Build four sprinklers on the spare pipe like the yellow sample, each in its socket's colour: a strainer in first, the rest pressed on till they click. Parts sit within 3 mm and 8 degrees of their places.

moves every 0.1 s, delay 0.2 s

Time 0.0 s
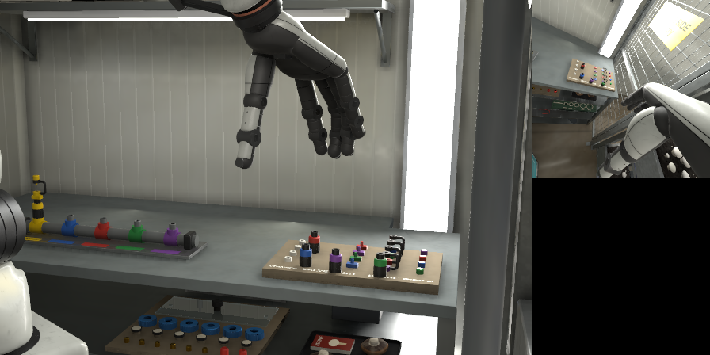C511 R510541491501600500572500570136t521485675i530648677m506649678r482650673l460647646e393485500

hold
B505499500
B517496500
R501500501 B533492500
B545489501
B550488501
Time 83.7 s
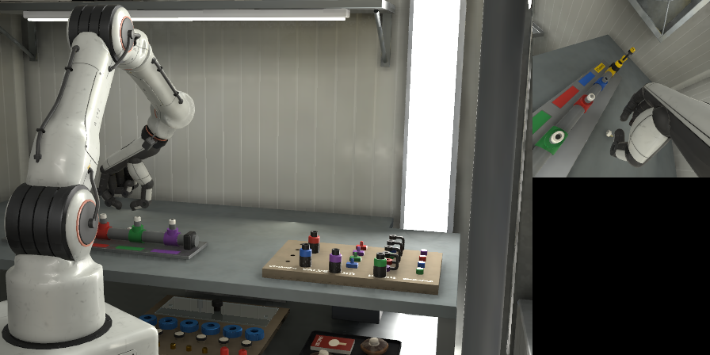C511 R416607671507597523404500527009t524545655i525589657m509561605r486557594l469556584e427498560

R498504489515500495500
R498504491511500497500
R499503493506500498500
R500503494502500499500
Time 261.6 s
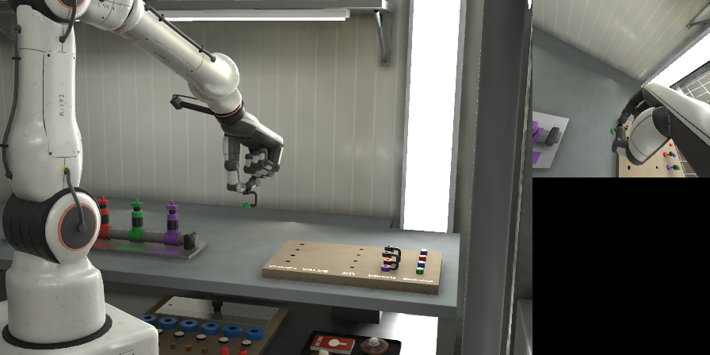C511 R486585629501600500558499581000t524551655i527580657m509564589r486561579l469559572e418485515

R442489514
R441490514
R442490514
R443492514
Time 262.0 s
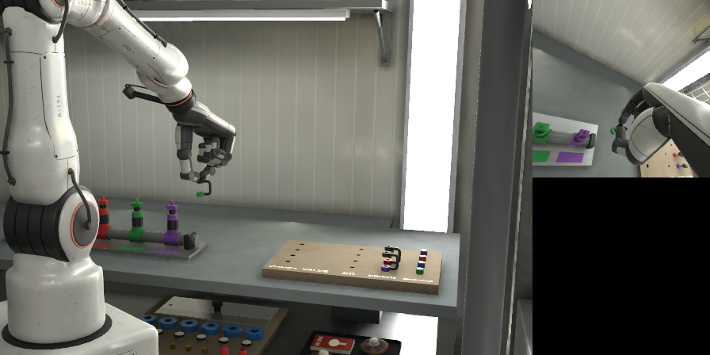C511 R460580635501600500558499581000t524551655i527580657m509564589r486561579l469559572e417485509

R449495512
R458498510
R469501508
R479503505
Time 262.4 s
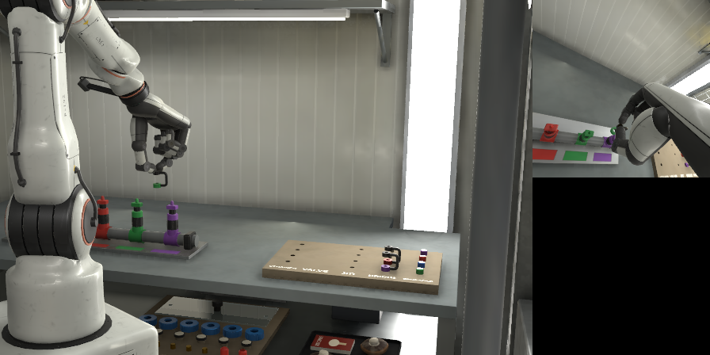C511 R436577640501600500558499581000t524551655i527580657m509564589r486561579l469559572e418485511

R490502502500500501500
Rt503510495i501491495
R501499500
hold
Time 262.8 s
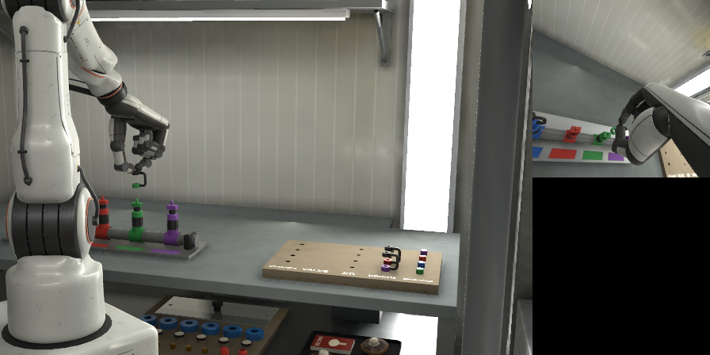C511 R428578643501600500558500581000t524551655i527580657m509564589r486561579l469559572e419485513

hold
hold
R501499498
R502500498
R502500498
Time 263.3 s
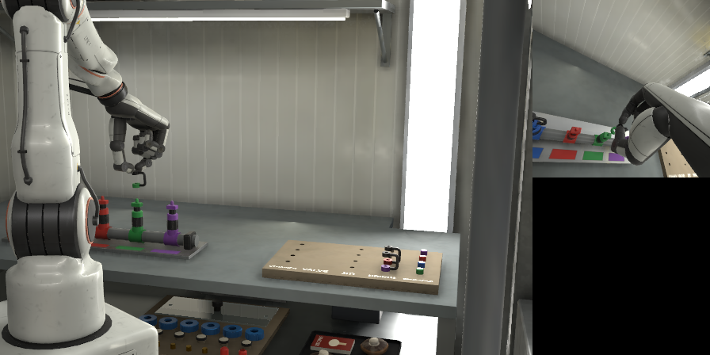C511 R428578643500600500558500581000t525551655i526580657m509564589r486561579l469559572e419485513

hold
hold
hold
hold
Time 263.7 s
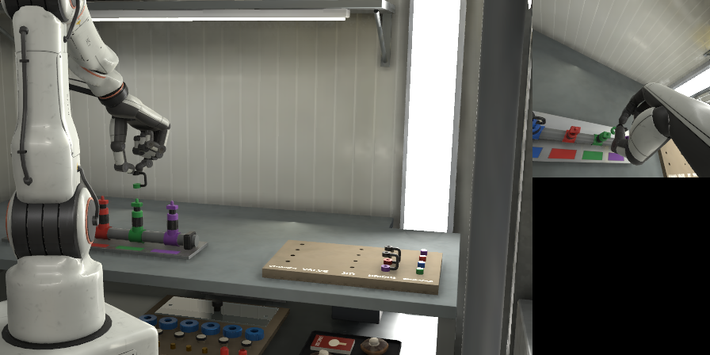C511 R428579642500600500558500581000t525551655i526580657m509564589r486561579l469559572e419485513

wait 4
R500501499500499500500
R500504498500498500500
R500505498500498500500
R500504499500498500500
R500505499
R500505499
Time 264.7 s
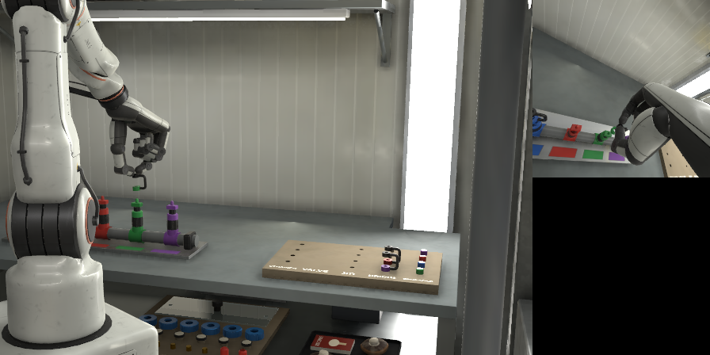C511 R428580642500600500556500583000t525551655i526580657m509564589r486561579l469559572e419485513

R500505499
R501505499
R501505498
R501505498
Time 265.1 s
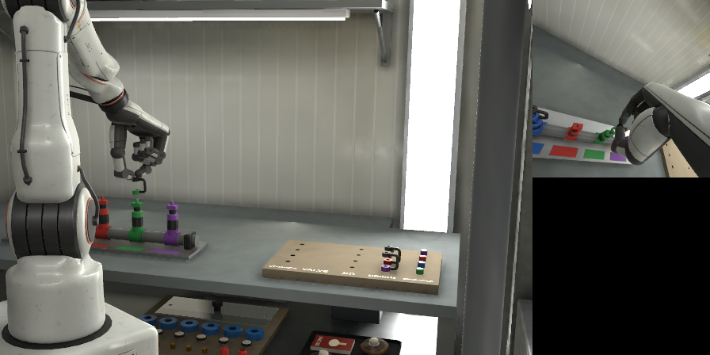C511 R428583642500600500556500583000t525551655i526580657m509564589r486561579l469559572e418485514

R500504499
R500504500
R501504499
R502503499
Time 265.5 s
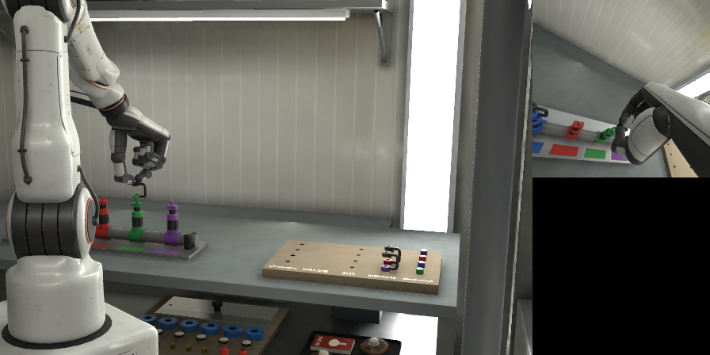C511 R428585642500600500556500583000t525551655i526580657m509564589r486561579l469559572e418485515

R502502499
R501502499
R501501499t501510495
hold
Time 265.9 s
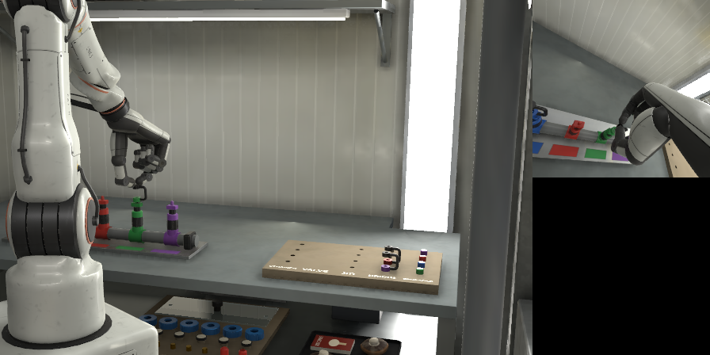C511 R428587642500600500556500583000t525551655i526580657m509564589r486561579l469559572e418485516

hold
Rt501506497i501495498
Rt500501500i500499500
Rt500499500i500501500
Rt500498500i500502500
Rt500497500i500503500
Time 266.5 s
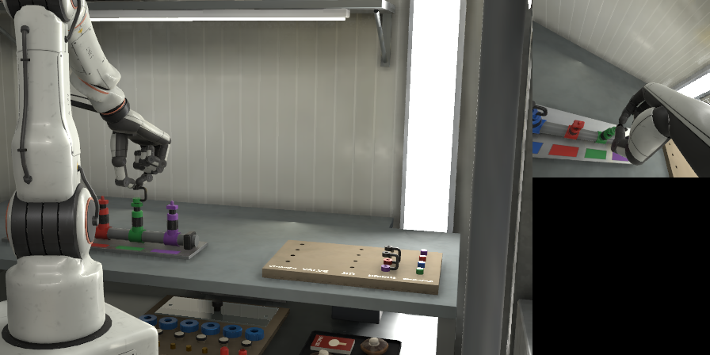C511 R428587642500600500556500583001t525550655i526580657m509564589r486561579l469559572e418485516

Rt500497500i499503500
Rt500496500i499506500m500498507r500498506l501498505
Rt500498499i499504499m500499508r500498505l500498504
Rm500500508r500497509l501497508
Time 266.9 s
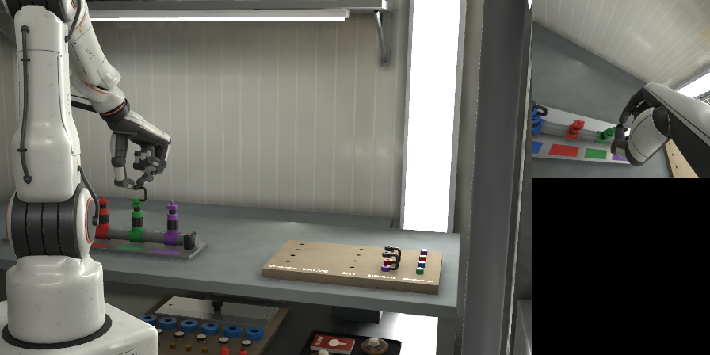C511 R428587642500600500556500583005t525547655i525584657m509564590r486561580l469559572e418485516

Rm500500508l500499505
R500497499m500500503r500499506l500500504
R500494499m499500503l501500502
R501493499m499500503r500500503l501500502
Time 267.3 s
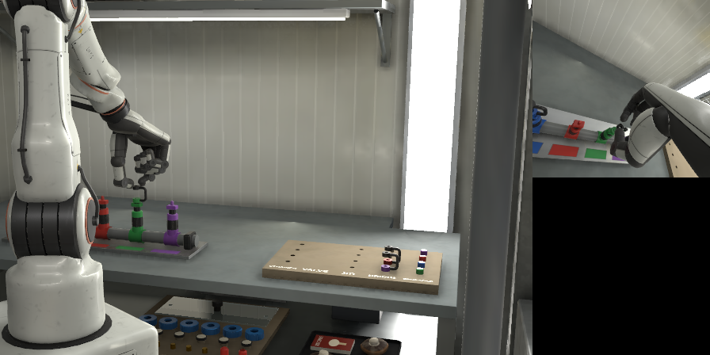C511 R428587642500600500556500583008t525546654i525588656m509562601r486557590l469556581e418485515

R502496498l501500502
Rm500500503l500500502
Rm500500502r500500501
Rt499502500i500498500
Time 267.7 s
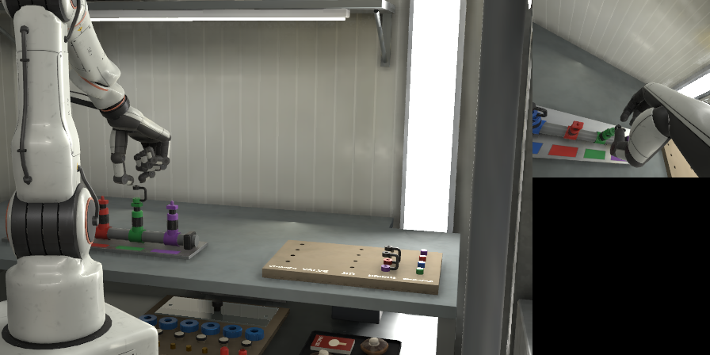C511 R429585642500600500556500583008t525546654i525588657m509562604r486557593l470556583e418485515

Rt500505500i501495500
hold
Ri500495500
Rt500502501i500495500
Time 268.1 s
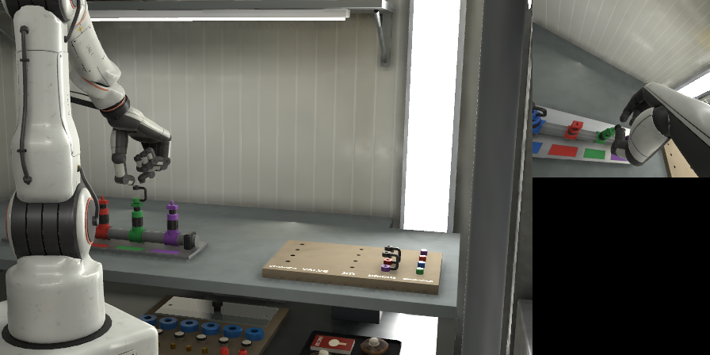C511 R429585642500600500556500583002t525550654i526584657m509562605r486557594l469556584e418485515

Ri501495500
Rt500503500i501494500
Rt500504500i501494500
Rt500504500i500495500
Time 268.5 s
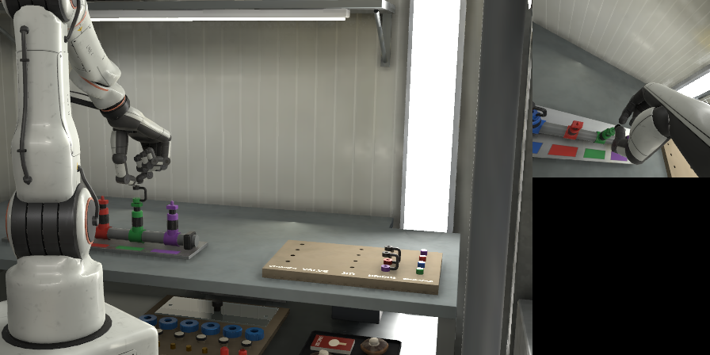C511 R429585642500600500556500583000t525552655i526579657m509562605r486557594l469556584e418485515

Rt500504500
Rt500505499
R501500499t500501499i500498499
R501502499t500502498i501496498m500500498r500500498l501500499
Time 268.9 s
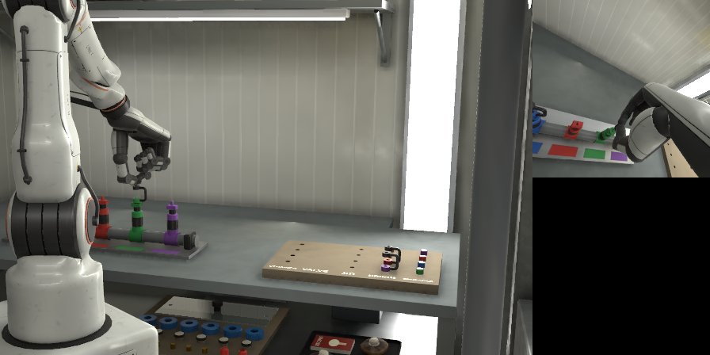C511 R429585642500600500556500583000t525556655i526575658m509562605r486557594l469556584e418485515

R501503499m500500496r500500496l501500497
R500504499t500502499m500500495r500500496l501500496
R500504499i500498499m500500496r500500496l500500496
R500506498m500500496r500501497l500501497
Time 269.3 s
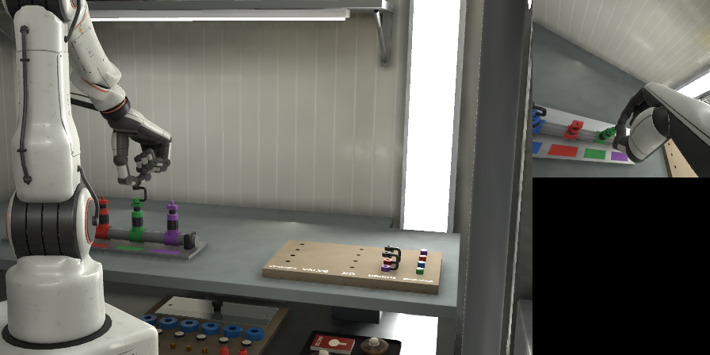C511 R429586642500600500556500583000t524556654i527573656m509562601r486557590l470556581e418485515

R501508498r500501497
R501510498t500503499i500498500
R500512498t501506498i501495498m500500498r500501498l500500499
R501514497t501508498i501494498m500500496r500501497l500501497
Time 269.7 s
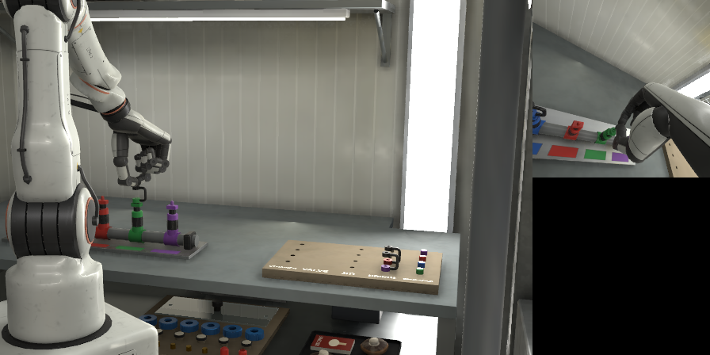C511 R429587642500600501556499583000t524556654i527573655m509562597r486558587l470557578e418485515

R501516497499500500500t501507498m500500496r500501496
R501517497m500500496r499501496l501501497
Rm500501497r499501497l500501497
Rm500501497r499501497
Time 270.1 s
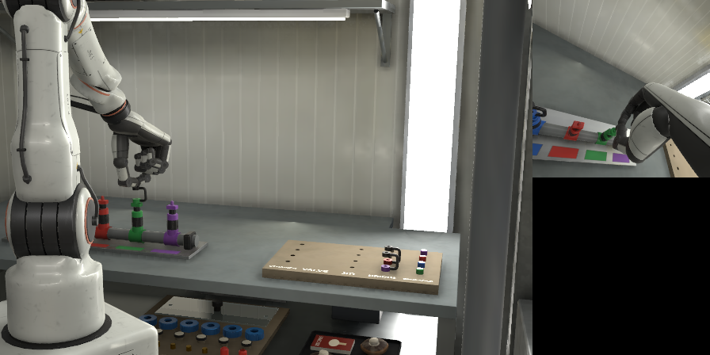C511 R429587643500600502555499583000t524556652i527573654m509562593r486559583l469558575e418485516

Rm500501498r500502498l500501498
Rm500501498
hold
R501514496
R501510496
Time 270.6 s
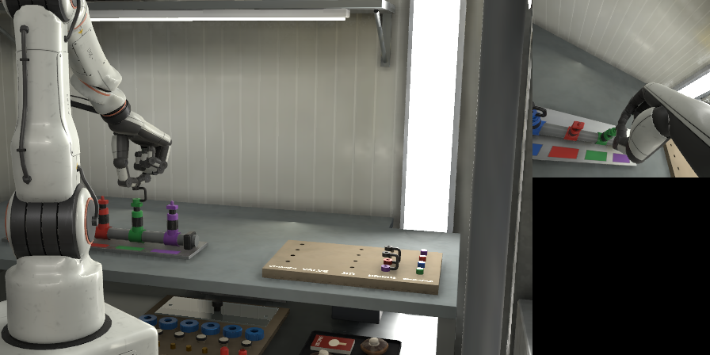C511 R429587643500600502555499583000t524556652i527572654m509564589r486561580l469560572e418485516

R501506497
R500503497
R500499497t500504499i500498499m500500503r500499502l501499502
R500495498t500498500i499505501m500498510r500499505l502496504
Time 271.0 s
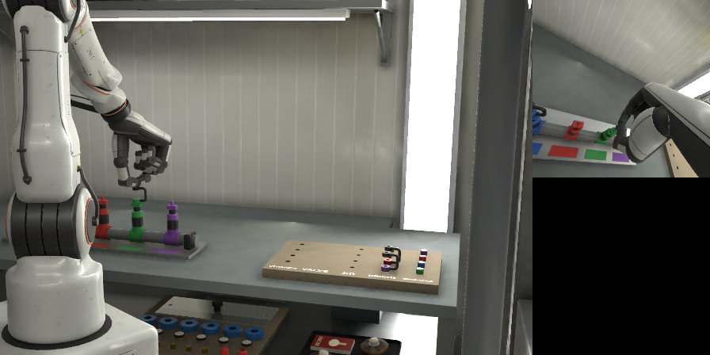C511 R429587642500600501556500583000t524557653i527573655m509564589r486561580l469560572e418485515

R500493499t500493501i498510501m500498508r500499508l501497510
R501493499t500493501i499509501m500499511r500498506l500498506
R501495499r500499503
R501494499m499500506r500500503l500500503
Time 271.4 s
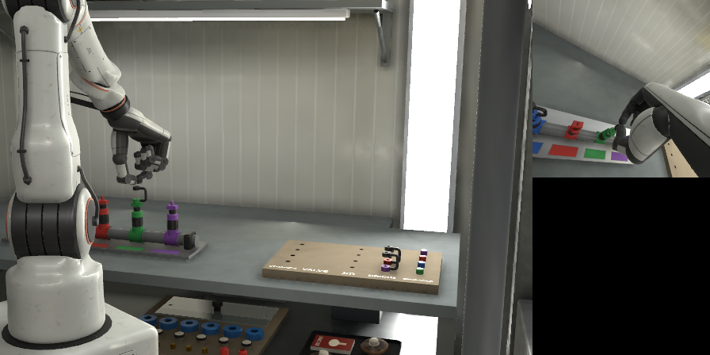C511 R429585642500600500556500583000t524551654i526582656m509562599r486559588l469556581e418485514

R507489497t500496500i499504500r500500503
R516485494t500496500r500500503
R531488489r500499502l501500502
R545496485r500499502
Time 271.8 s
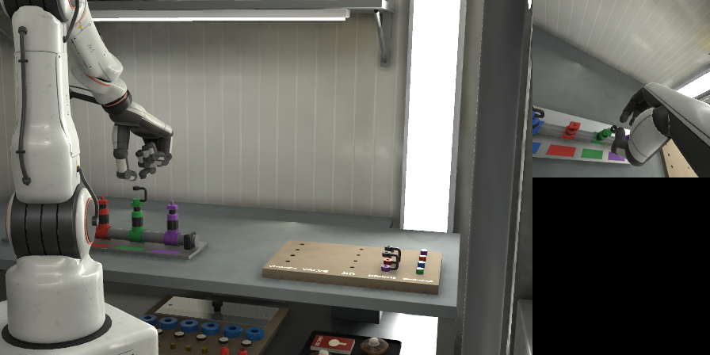C511 R432581641500600500556500583006t524547654i525587657m509562605r486558591l469556584e418485512

R555502482r500499502
R559506480500501500500
R561507479
R562508479
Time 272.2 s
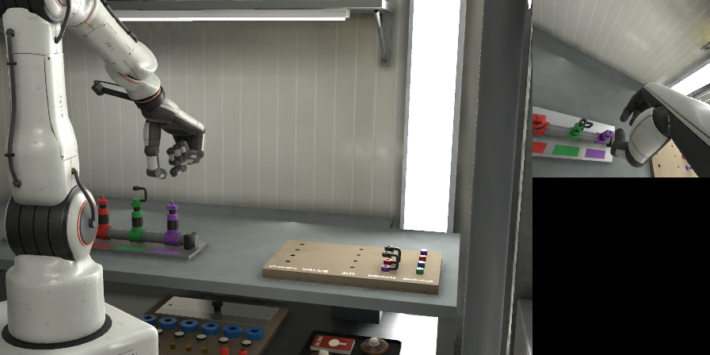C511 R454581634499600500556501583007t524546654i525587657m509562605r486557594l470556585e417485508

R561508479500501499500
R562508479
R563508479
R562509480i501500500
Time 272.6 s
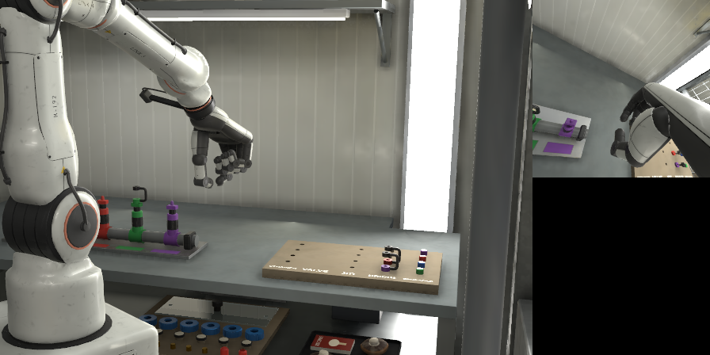C511 R482584625499600500556501583007t524546654i525587657m509562605r486557594l470556585e417485512

R561509480500501499500
R562508479
R562508479i499500500
R562509479500501498500
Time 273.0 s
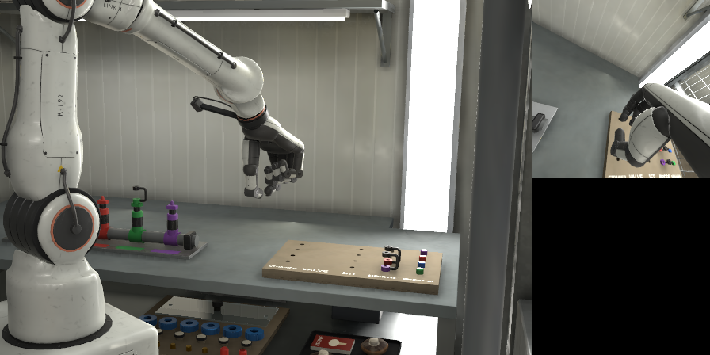C511 R509588616499600500557501582007t524546654i526587657m508562605r486557594l470556585e425485521

R561509480
R560508480500501499500
R561509480
R560509480500501499500
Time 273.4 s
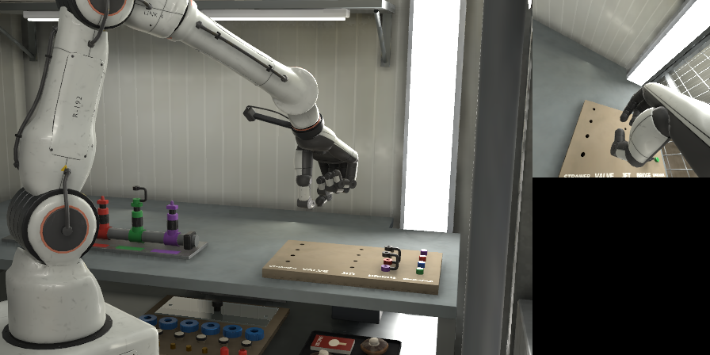C511 R536592608499600500557500582007t524546654i525587657m508562605r486557594l470556585e440489528

R554509482
R547509485
R534508489
R522505493
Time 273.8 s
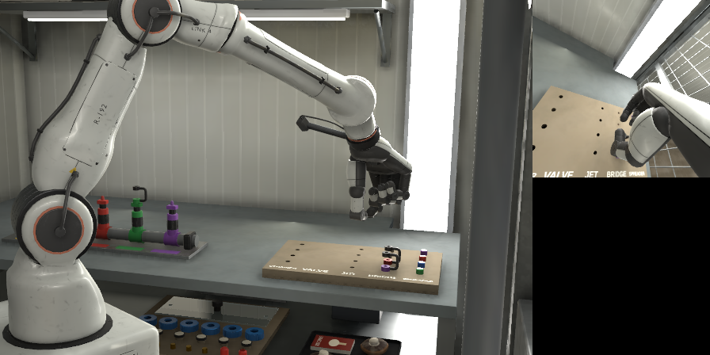C511 R561596600499600500558501582007t524546654i525587657m508562605r486557594l470556585e457496531

R510502497
R503501499
hold
hold
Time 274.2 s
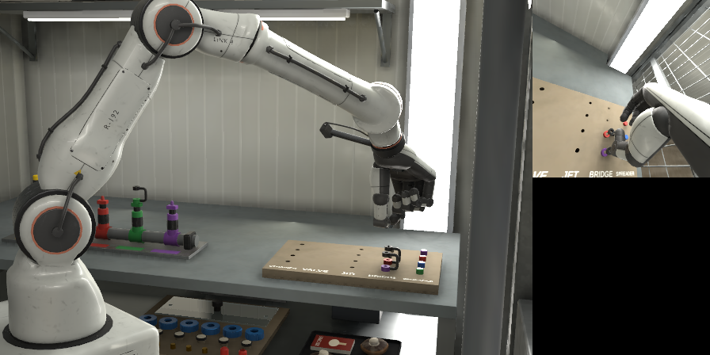C511 R567598597499600500558500581007t524546654i525587657m508562605r486557594l470556585e462498532

hold
hold
R498499500
R497498501
hold
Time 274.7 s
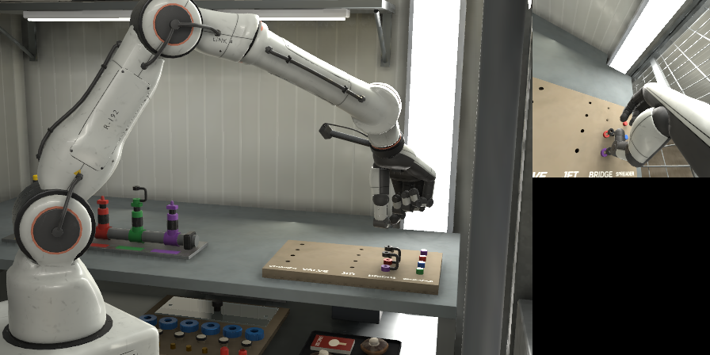C511 R567598598500600500558500581007t524546654i525587657m508562605r486557594l470556585e462498532

R499499500
hold
hold
hold
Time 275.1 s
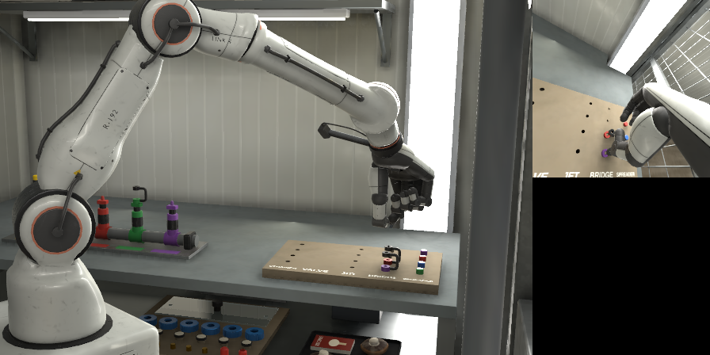C511 R567598598500600500558500581007t524546654i525587657m508562605r486557594l470556585e461498532

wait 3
Ri501500500
R499502499
R500510499
R500517499i499500499
R500520499
R499518499i499500500
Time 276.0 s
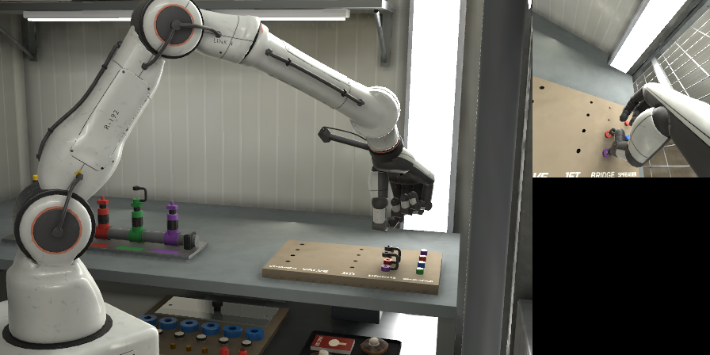C511 R567602598500600500558500581007t524546654i526587657m508562605r486557594l470556585e463499533

R499515499
R499510500
R499505500
hold
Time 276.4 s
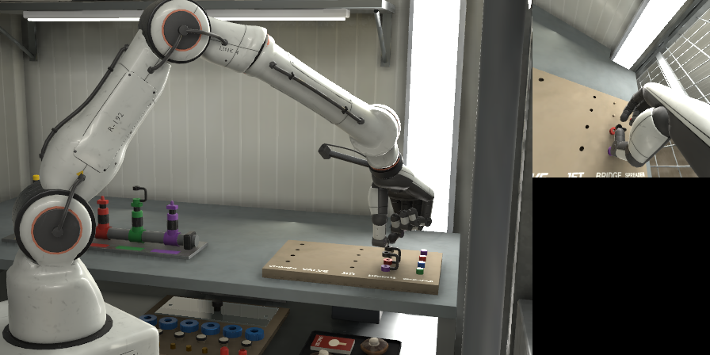C511 R567609598500600500558500581007t524546654i525588657m508562605r486557594l470556585e465501533

hold
Rt500504500i500495500
Rt500505500
Ri500495500
Rt500503500i501494499
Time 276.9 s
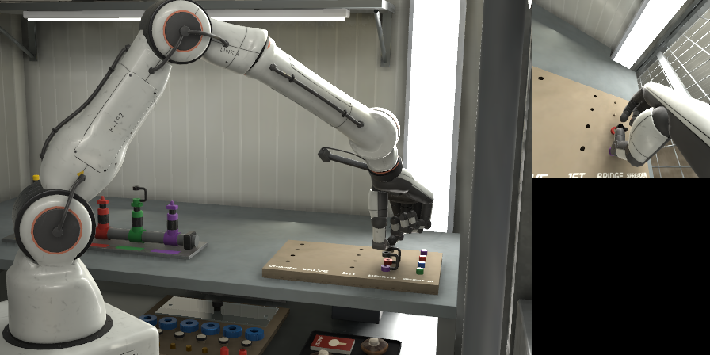C511 R567609598500600500558500581003t524549654i525585657m508561605r486557594l470556585e465501533

Rt500502500
Rt500503500i501494500
Rt501501499i501498499l500500499
Rt501504497i501495497m500501497r500501496l500500496
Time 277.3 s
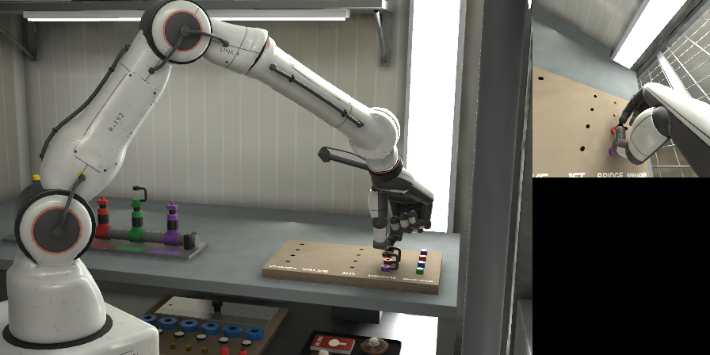C511 R567609598500600500558500581000t524551655i526581657m508561605r486557594l470556585e465501533

Rt501508495i501492495m501500495r500500496l501500496
Rr500500496l501501496
Rt501510496i501491496m500500495r500500496l501501496
Rm500500496r500500496
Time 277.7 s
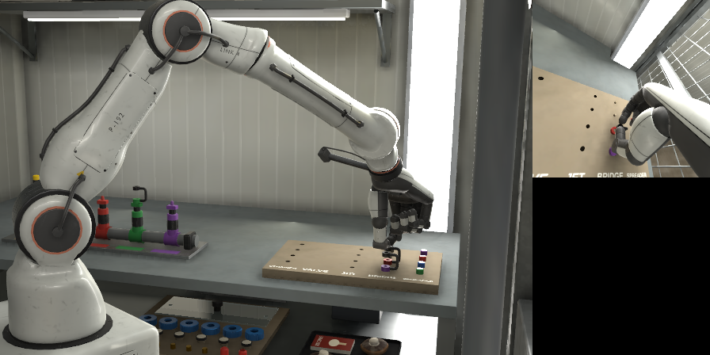C511 R567609598500600500558500581000t524550655i526580657m509562601r486557590l470556581e465501533

Rm500500496r500501496l501501497
Ri502491495m500500496r499501496l500501497
hold
R499498499m500500496r499501496l500501497
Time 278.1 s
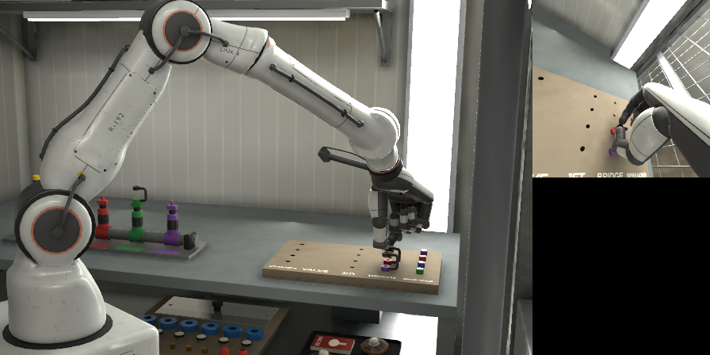C511 R567609598500600500558500581000t524550655i526580657m509562595r486558584l470558576e465501533

R499496499
R500494500m500501497r500502497l500501498
R500492500
R497488500m500502498r500502499
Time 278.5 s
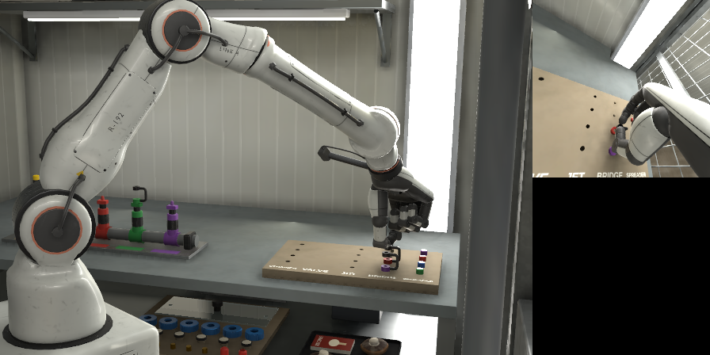C511 R567608598500600500558500581000t524551655i526580657m509562591r486559581l469559573e465500533

R492483501
R483480505
R470479509
R458480513
